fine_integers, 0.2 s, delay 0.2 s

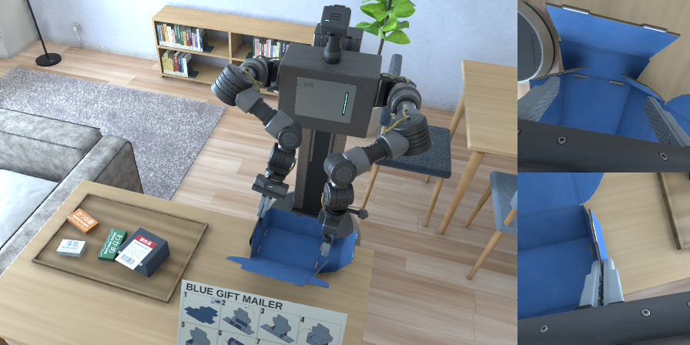R 574 -121 137, 46 -19 -87, -6 -98 18, 3. L 598 114 113, 0 0 -100, 100 -8 0, 110. Base. Camera 1499 108 1227, -70 -18 -69, -26 96 1
57362,-12105,13729,28619,-285,7096,266,59805,11414,11270,23032,21300,23,10959,0,0,0

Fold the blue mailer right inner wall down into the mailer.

57573,-11922,12818,28866,-284,7147,0,60189,11880,10337,23012,21452,-30,10959,3,0,3
